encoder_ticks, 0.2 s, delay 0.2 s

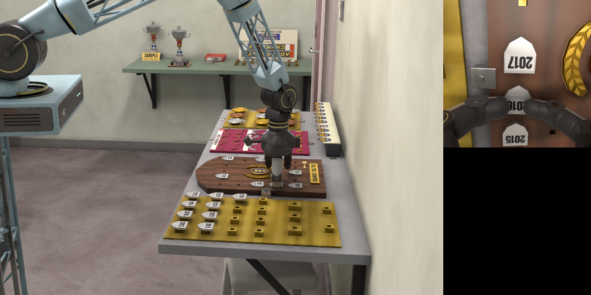R joints -2 60 16 94 -24 28 -47, 740 180 22, 1 5 -100, 19 98 6, 16, tips 0 -22 157, 30 124 158, 0 18 160, -30 122 159. Torso joints 588. Base. Camera 469 -1407 651, 6 95 -30, 100 -7 0
2024,2728,2232,3122,1772,2364,1508,16,0,-22,157,30,124,158,0,18,160,-30,122,159,588,0,0,2048

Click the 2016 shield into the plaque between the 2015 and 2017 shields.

2019,2753,2226,3107,1769,2354,1510,17,0,-23,158,30,123,158,0,17,160,-30,124,158,587,0,0,2048
